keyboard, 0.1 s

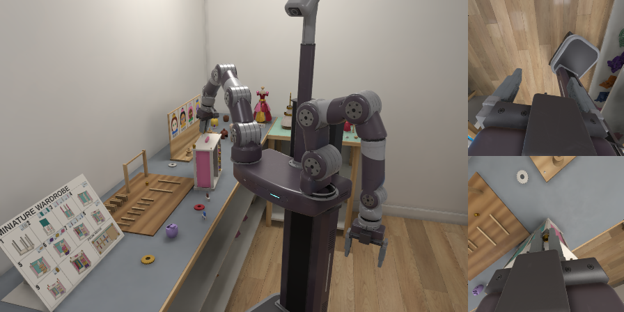R -170 620 1888, -19 97 18, 67 0 74, 14. L 417 760 980, 0 100 0, -86 -1 51, 94. Base. Camera 867, 0 38 93, 100 1 0

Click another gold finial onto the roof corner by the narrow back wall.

R> x14
